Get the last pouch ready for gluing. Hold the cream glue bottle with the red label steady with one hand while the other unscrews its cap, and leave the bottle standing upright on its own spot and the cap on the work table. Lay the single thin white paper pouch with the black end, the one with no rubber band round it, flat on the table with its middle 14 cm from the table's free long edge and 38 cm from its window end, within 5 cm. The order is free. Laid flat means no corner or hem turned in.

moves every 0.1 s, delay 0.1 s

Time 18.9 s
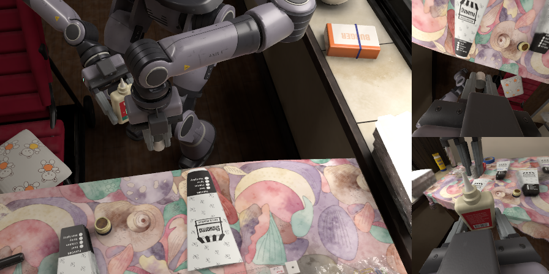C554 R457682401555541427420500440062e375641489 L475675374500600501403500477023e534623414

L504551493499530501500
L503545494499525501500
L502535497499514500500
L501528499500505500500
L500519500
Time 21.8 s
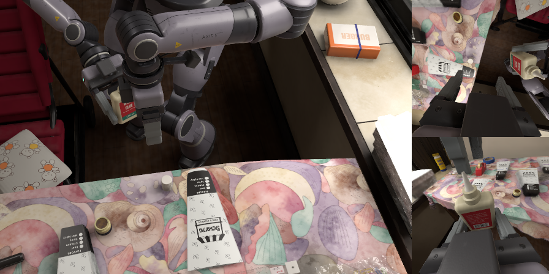C554 R457682401555541427420500440062e375641490 L470662381499600500484500599078e534619414

L480481528500544500500
L478488531500543500500
L476494534500542500500
L479498531500536500500
L484499523500527500500
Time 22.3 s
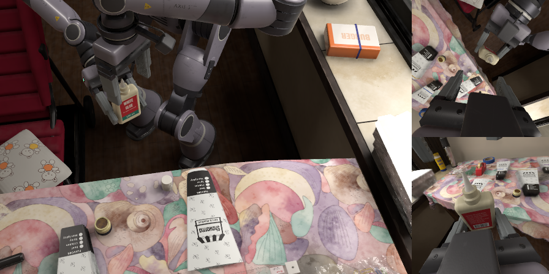C554 R457682401555541427420500440062e375641490 L459653397500600500561500579078e527616411

L490500514500516500500
L495500506500507500500
hold
L500500500
hold
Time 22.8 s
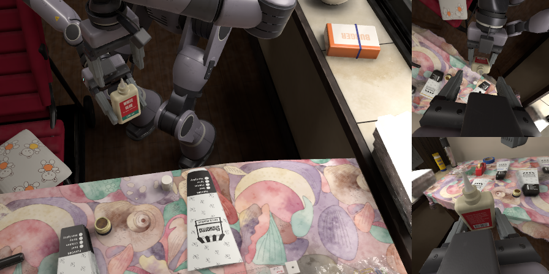C554 R457682401555541427420500440062e375641490 L454653403500600500580500559078e523616410

L500507500
L500518500
L500528500
L500533500
L500532500
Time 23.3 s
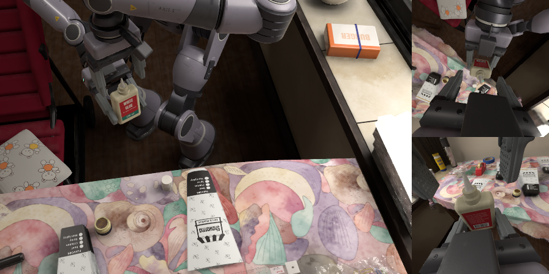C554 R457682401555541427420500440062e375641490 L454661403500600500580500560078e524619410

L500527500
L500518500
hold
hold
hold
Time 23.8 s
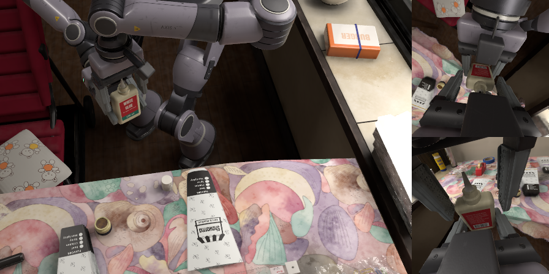C554 R457682401555541427420500440062e375641490 L454671403500600500580500560078e525624411

L500500500500500500460
L500500500500500500460
L500500500500500500460
hold
L500500500500500500460
L501500500500500500490
L501500500500500500490
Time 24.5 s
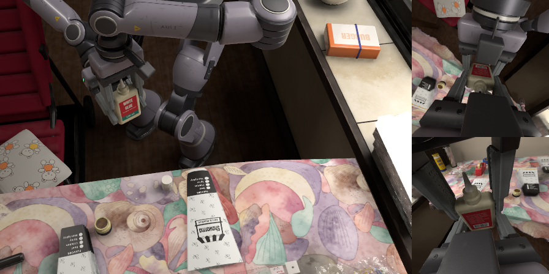C554 R457682401555541427420500440062e375642490 L454671403500600500580501560058e525624411

L500500500500500500490
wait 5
R500499500500500500532
hold
hold
hold
L500500500
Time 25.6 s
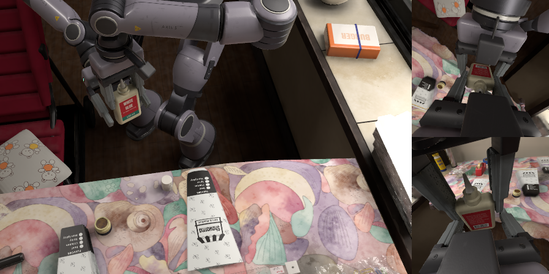C554 R457681401555541427420500440093e375641489 L454671403500600500580501560058e526624411

hold
R497499505 L504499494
R491494512 L511497484
R486490518 L514497477500495500500e511494503
R483487522 L513499475500487500500
